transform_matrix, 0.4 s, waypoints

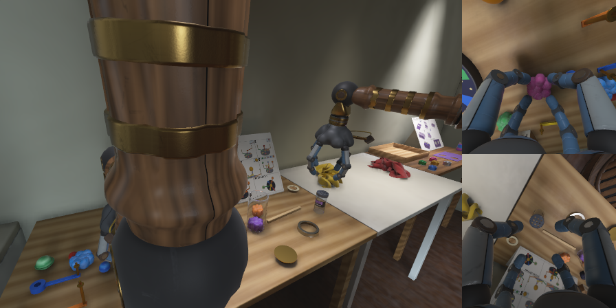R 556 -359 201, 8 -2 -100, 0 100 -2, 90, tips 0 -55 179, 55 0 179, 0 55 179, -55 0 178. L 508 339 33, 0 0 -100, -56 83 0, 52, tips 0 37 179, 36 0 178, 0 -35 179, -35 0 179. Base. Camera -36 247 516, 89 -32 -33, -33 -94 4
right matrix: -0.997 0.003 0.081 0.556 0.001 1.000 -0.023 -0.359 -0.082 -0.023 -0.996 0.201; gripper: 0.090; thumb: 0.000 -0.055 0.179; index: 0.055 0.000 0.179; middle: 0.000 0.055 0.179; ring: -0.055 0.000 0.178
left matrix: -0.829 -0.559 -0.001 0.508 -0.559 0.829 0.005 0.339 -0.002 0.005 -1.000 0.033; gripper: 0.052; thumb: 0.000 0.037 0.179; index: 0.036 0.000 0.178; middle: 0.000 -0.035 0.179; ring: -0.035 0.000 0.179
base: 0.000 0.000 0.000

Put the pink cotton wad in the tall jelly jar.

right matrix: -0.997 0.003 0.082 0.556 0.001 1.000 -0.025 -0.359 -0.082 -0.025 -0.996 0.201
left matrix: -0.829 -0.559 -0.001 0.508 -0.559 0.829 0.005 0.338 -0.002 0.004 -1.000 0.053; gripper: 0.036; thumb: 0.000 0.029 0.176; index: 0.024 -0.001 0.174; middle: 0.000 -0.025 0.175; ring: -0.023 0.000 0.174
